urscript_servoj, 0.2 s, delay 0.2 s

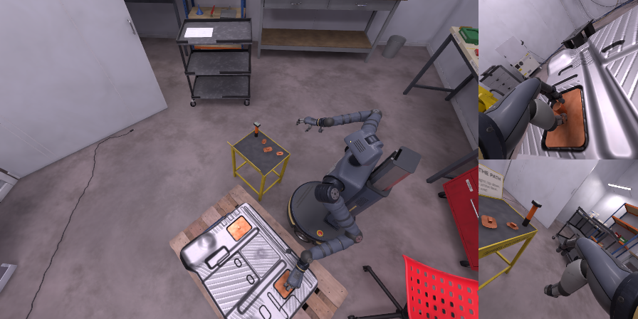R joints 82 87 -97 131 24 -37 69, 502 -302 655, 40 10 -91, 90 15 41, 78, tips 15 0 124, 23 93 126, 6 93 125, -10 40 66, -22 39 60. L joints -53 -2 67 112 -1 -44 62, -53 676 466, -2 36 -93, 15 -92 -35, 20, tips 15 -26 124, 24 -60 126, 6 -62 125, -10 -43 55, -22 -42 51. Torso joints 358. Base. Camera 121 878 1902, 38 -40 -84, -75 -66 -2
servoj([1.4351, 1.5219, -1.6934, 2.2945, 0.4249, -0.6391, 1.2055]) # right
rq_move(49) # right
set_thumb([0.015, 0.000, 0.124]) # right
set_index([0.023, 0.093, 0.126]) # right
set_middle([0.006, 0.093, 0.125]) # right
set_ring([-0.010, 0.040, 0.066]) # right
set_little([-0.022, 0.039, 0.060]) # right
servoj([-0.9187, -0.0305, 1.1658, 1.9467, -0.0089, -0.7689, 1.0798]) # left
rq_move(201) # left
set_thumb([0.015, -0.026, 0.124]) # left
set_index([0.024, -0.060, 0.126]) # left
set_middle([0.006, -0.062, 0.125]) # left
set_ring([-0.010, -0.043, 0.055]) # left
set_little([-0.022, -0.042, 0.051]) # left
set_torso([0.358])
set_base([0.000, 0.000, 0.0000])

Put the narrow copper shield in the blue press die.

set_thumb([0.015, 0.001, 0.124]) # right
set_index([0.023, 0.093, 0.125]) # right
set_ring([-0.010, 0.040, 0.067]) # right
set_little([-0.021, 0.039, 0.060]) # right
servoj([-0.9579, -0.0192, 1.1826, 2.0067, 0.0426, -0.8150, 1.0680]) # left
rq_move(144) # left
set_thumb([0.015, -0.017, 0.124]) # left
set_index([0.024, -0.074, 0.126]) # left
set_middle([0.006, -0.072, 0.125]) # left
set_ring([-0.010, -0.042, 0.061]) # left
set_little([-0.021, -0.040, 0.055]) # left
